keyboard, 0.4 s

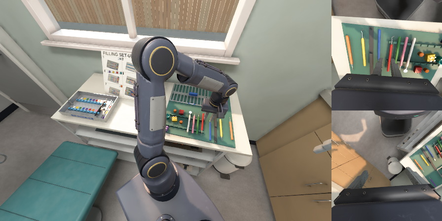R 449 312 68, 0 100 0, -62 0 78, 110. L 230 526 363, 0 100 1, -97 0 23, 22. Base. Head 52 52. Camera 621, 0 78 62, 100 0 0

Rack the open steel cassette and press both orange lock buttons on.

L> d105 f9 s19 e1
